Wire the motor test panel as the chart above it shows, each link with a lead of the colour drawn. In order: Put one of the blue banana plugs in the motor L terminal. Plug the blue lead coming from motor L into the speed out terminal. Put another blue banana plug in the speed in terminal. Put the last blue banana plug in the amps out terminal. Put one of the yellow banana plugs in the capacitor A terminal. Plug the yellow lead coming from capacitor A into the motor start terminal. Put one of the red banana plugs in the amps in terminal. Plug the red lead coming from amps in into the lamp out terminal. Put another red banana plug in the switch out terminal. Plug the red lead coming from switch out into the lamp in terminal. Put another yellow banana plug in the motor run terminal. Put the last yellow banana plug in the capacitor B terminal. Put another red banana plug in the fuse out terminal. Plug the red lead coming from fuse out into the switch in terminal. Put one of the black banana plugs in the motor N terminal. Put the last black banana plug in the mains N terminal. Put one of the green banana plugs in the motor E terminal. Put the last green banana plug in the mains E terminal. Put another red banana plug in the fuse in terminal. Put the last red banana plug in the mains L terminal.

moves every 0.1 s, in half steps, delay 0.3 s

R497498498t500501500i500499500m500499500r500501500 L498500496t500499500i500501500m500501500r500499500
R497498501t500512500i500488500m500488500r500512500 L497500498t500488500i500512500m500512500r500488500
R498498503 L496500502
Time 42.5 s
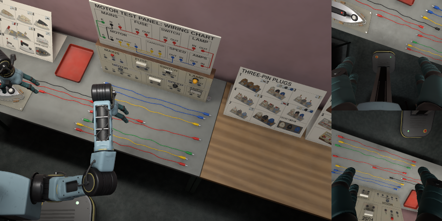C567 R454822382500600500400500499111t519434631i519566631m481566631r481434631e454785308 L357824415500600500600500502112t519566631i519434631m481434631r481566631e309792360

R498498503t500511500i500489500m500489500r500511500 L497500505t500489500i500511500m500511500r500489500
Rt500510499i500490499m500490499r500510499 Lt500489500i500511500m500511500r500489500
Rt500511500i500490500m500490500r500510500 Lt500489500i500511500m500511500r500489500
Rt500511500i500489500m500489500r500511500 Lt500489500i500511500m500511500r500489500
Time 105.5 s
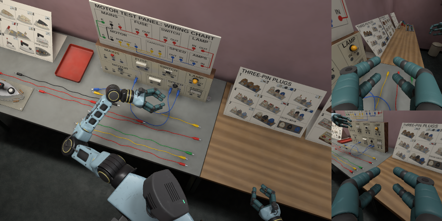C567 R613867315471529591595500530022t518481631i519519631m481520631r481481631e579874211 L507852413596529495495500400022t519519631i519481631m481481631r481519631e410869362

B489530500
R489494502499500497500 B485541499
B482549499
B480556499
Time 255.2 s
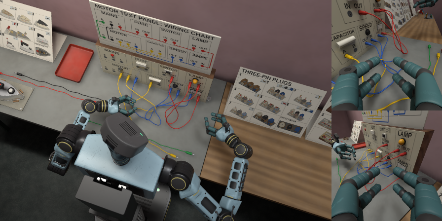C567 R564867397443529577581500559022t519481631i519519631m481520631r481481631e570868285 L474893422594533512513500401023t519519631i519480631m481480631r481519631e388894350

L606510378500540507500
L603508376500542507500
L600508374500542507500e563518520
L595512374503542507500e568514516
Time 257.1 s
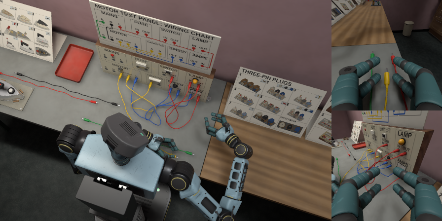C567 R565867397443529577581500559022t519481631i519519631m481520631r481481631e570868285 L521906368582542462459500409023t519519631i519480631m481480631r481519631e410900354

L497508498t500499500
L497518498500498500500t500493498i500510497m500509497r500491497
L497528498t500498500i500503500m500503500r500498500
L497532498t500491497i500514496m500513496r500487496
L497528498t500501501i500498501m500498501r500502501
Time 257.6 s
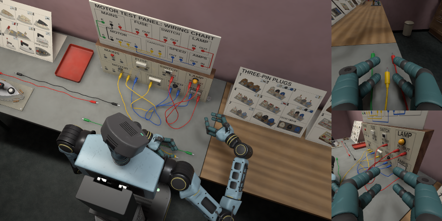C567 R565867397443529577581500559022t519481631i519519631m481520631r481481631e570868285 L521906369582542463459500409023t519519631i519480631m481480631r481519631e410900354

L497520498
L498510499m500494502r500506502
Lt500503501r500504502
Lr500501501
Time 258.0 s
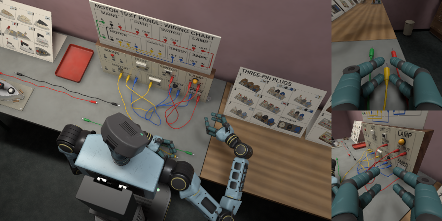C567 R565867397443529577581500559022t519481631i519519631m481520631r481481631e570868285 L521911368583542463459500409007t519512629i519489629m481489629r481511629e409900353

Lt500495500i500504501m500503501r500496501
hold
Lt500494500i500504500m500504500r500495500
Lt500494500i500505500m500505500r500494500
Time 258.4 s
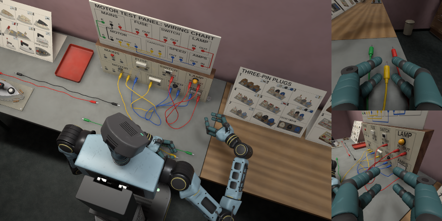C567 R565867397443529577581500559022t519481631i519519631m481520631r481481631e570868285 L521913368583542463459500409017t519517631i519484631m481483631r481517631e408900353

Lt500495500i500506500m500505500r500493500
Lt500494500m500501500r500498500
Lt500501500i500501500m500504500r500496499
Lm500504499r500496498
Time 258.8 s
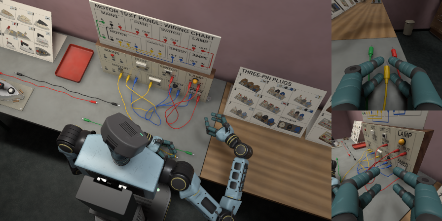C567 R565867397443529577581500559022t519481631i519519631m481520631r481481631e570868285 L521913368583542463459500409005t519509631i519489631m481487631r481513632e408900353

Lm500505499r500495498
Lm500506498
Lr500494498
Lm500507498r500493497
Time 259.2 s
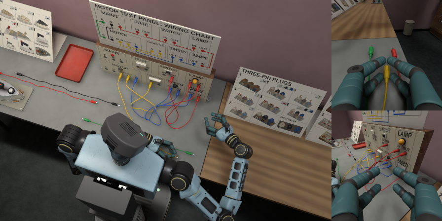C567 R565867397443529577581500559022t519481631i519519631m481520631r481481631e570868285 L521913368583542463459500409002t519509631i519491631m481487632r481513632e408900353

hold
Lm500508497r500492497
Lr500492497
Lm500508497r500491497
L497498501m500509497
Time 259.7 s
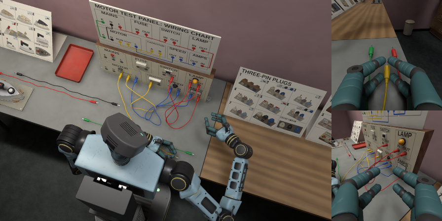C567 R565867397443529577581500559022t519481631i519519631m481520631r481481631e570868285 L521913368583542463459500409003t519509631i519491631m481488632r481513632e408900353

L498482503m500509496r500490496
L501460510501498498500
L504426527508488496500m500510496r500489496
L508402546514476493500m500510496e522500488
L511390567521464490500m500511496r500488495
L512390580525458488500
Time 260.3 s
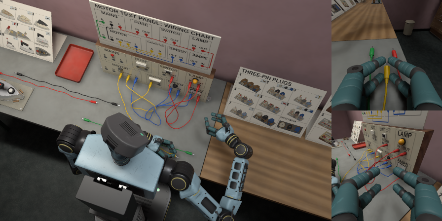C567 R565867397443529577581500559022t519481631i519519631m481520631r481481631e570868285 L521910369583542463460500409003t519509631i519491631m481488632r481512632e409900353

L509400588527452489500
L506408593531450489500m500512495r500487495
L501420594533448493500
L496430593535446494500m500513495
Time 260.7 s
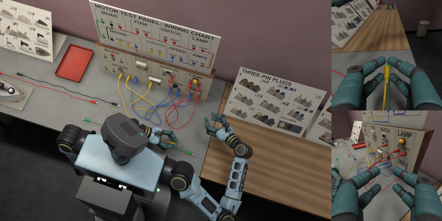C567 R565867397443529577581500559022t519481631i519519631m481520631r481481631e570867285 L523893379589541483476512404003t519509631i519491631m481488632r481512632e413900352

L492444593534444499500m500513494r500486494e531498496
L487456589537442503500m500514494e519500515
L480470585537442505500e511502519
L475484582538442508500m500514494r500485494e513500502
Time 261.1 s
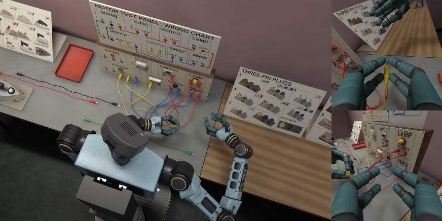C567 R565867397443529577581500559022t519481631i519519631m481520631r481481631e570867285 L524879396591537517506530405003t519509631i519491631m481488632r481512632e420899350

L468498577536442511500m500515494e510500499
L464510572534442513500r500484493e509498494
L459526566532442516500e509496487
L455542564532442521500m500516493e505498496
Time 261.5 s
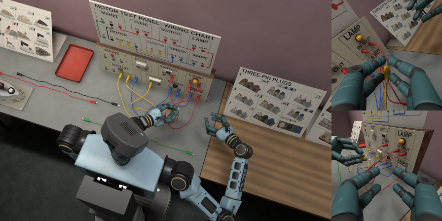C567 R565867398443529577581500559022t519481631i519519631m481520631r481481631e570868285 L521873412578532553534549420003t519509631i519491631m481488632r481512632e423899353

L452558559528442523500r500483493e502502511
L450570558527444525500r500483492e504502519
L450584561524446525500m500517493
L455596561520450525500m500517492r500482492
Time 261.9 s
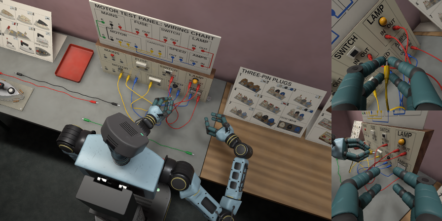C567 R565867397443529577581500559022t519481631i519519631m481520631r481481631e570868285 L514876425552526581552566446003t519509631i519491631m481488632r481512632e425899352

L465602561515458522500
L476598558509470515500m500518492e520498546
L487578549505484511500r500481491e509500556
L495554537502492504500e504500548
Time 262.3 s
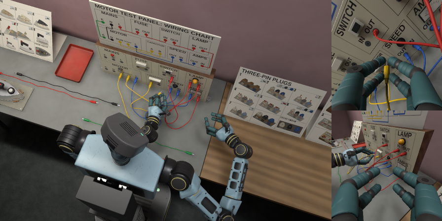C567 R565867397443529577581500559022t519481631i519519631m481520631r481481631e570868285 L506887435524519595554579471003t519509631i519491631m481488632r481512632e426899355

L498528521m500519491
hold
Lr500480491
Lm500520491r500480490
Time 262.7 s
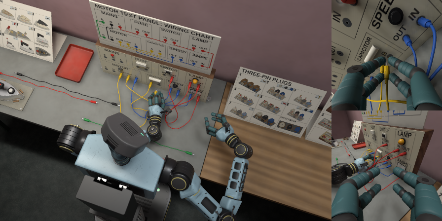C567 R565867398443529577581500559022t519481631i519519631m481520631r481481631e570868285 L502904446505514599551585486003t519509631i519491631m481488632r481512632e428899363

hold
L497500501m500520490r500479490
L500500507497502501500m500521490
L505502515r500479489
L506502523497502501500r500478489
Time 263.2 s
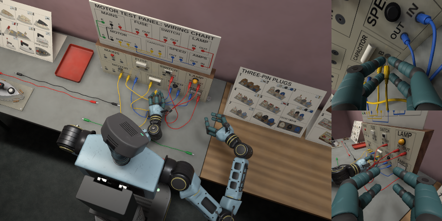C567 R565867397443529577581500559022t519481631i519519631m481520631r481481631e570868285 L502905447505514599551585485003t519509631i519491631m481488632r481511632e428899364

L508500524
L506500520m500522489
L505498515
L504496512r500477489
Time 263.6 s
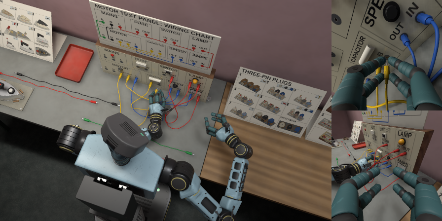C567 R565867397443529577581500559022t519481631i519519631m481520631r481481631e570868285 L503906449506515599551585484003t519509631i519491631m481488632r481511632e429899365

L506496509m500523489r500477488e503496521
L506496506m500523488e501496524
L506496506e498496525
Lm500524488r500476488
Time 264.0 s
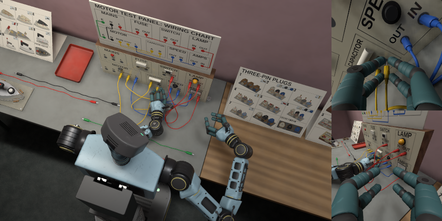C567 R565867397443529577581500559022t519481631i519519631m481520631r481481631e570868285 L504905452506516599550585483003t519509631i519491631m481488632r481511632e431898367

hold
Lt500500499m500524488r500476487
Lm500524487
Lr500475487
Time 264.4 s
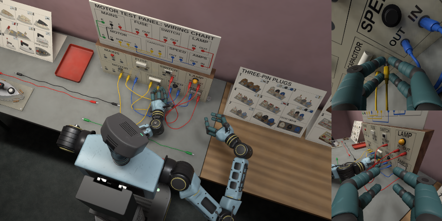C567 R564867397443529577581500559022t519481631i519519631m481520631r481481631e570868285 L505905453506516599550585483003t519510631i519491631m481489632r481511632e431898371

Lt500501500m500525487
L501498506r500475486
L503498509
L505498515r500474486
L503500517m500526487
L503500517t500499500m500526486
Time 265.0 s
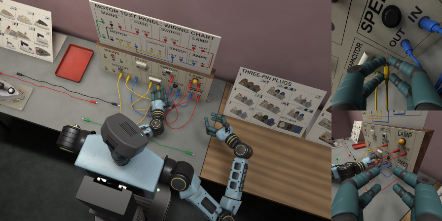C567 R564867397443529577581500559022t519481631i519519631m481520631r481481631e570868285 L506905453506516599550585483004t519510631i519491631m481489631r481511632e431898371

L503500517r500474485
L503500521
L503500524m500527486r500473485
L503500521500502500500t500498500
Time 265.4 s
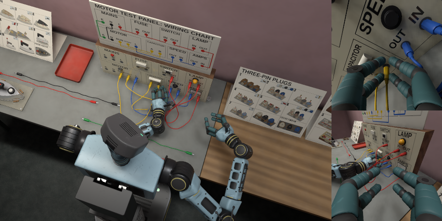C567 R564866397443529577581500559022t519481631i519519631m481520631r481481631e570868285 L506905455506516599550585483004t519511631i519491631m481489631r481511631e432897372

hold
hold
Lr500472485
Lm500528486
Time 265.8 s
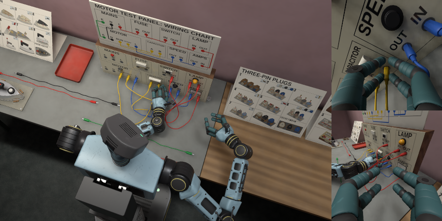C567 R564866397443529577581500559022t519481631i519519631m481520631r481481631e570868285 L507905456506516599550585483003t519509631i519491631m481489631r481511631e433897373

Lt500501501m500528485
L498500506
L497500501500500500500t500507501i500494500m500523487r500477487
L496500499t500519500i500483500m500511491r500488490
Lt500522499m500509491r500491491
Lt500520498m500506492r500493492
L498500496t500513498m500503495r500495494
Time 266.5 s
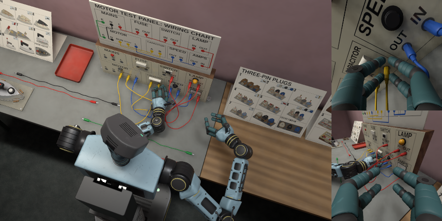C567 R565866397443529577581500559022t519481631i519519631m481520631r481481631e570868285 L506905456506516598550585483004t519510632i519490631m481489631r481511631e433897373

Lt500508498m500501497r500497496
Li500497500m500498499r500499498
L498500492t500503499i500496500m500496500r500501499
L497500486t500501500m500494501r500503501
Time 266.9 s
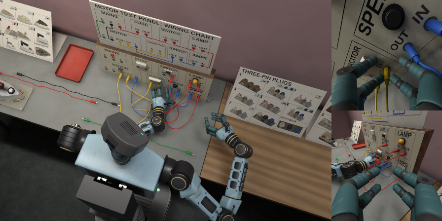C567 R565867398443529577581500559022t519481631i519519631m481520631r481481631e570868285 L506905457506517598550585483038t519530631i519476631m481488627r481513627e432897373

L496494473t500500501m500491504r500505502
L493488457498502499500t500499501m500490504r500508503
L481472442496510492500t500498501i500500501m500492504r500509504
L466456435492520483500t500498501i500501500r500508503
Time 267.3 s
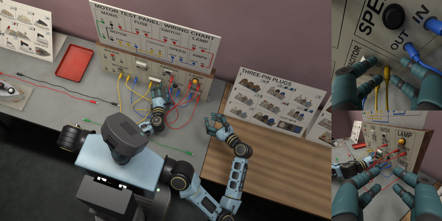C567 R565867398443529577581500559022t519481631i519519631m481520631r481481631e570868285 L506905456505517598550585483041t519532629i519475631m481486626r481514626e432897373

L452446449488530471500t500494499i500511497m500509498r500493499
L443444470485536464500t500484496i500525491m500524491r500477492e388510484
L437448490482540462500t500498500i500499500m500498500r500503501
L435450500479540462500m500491502
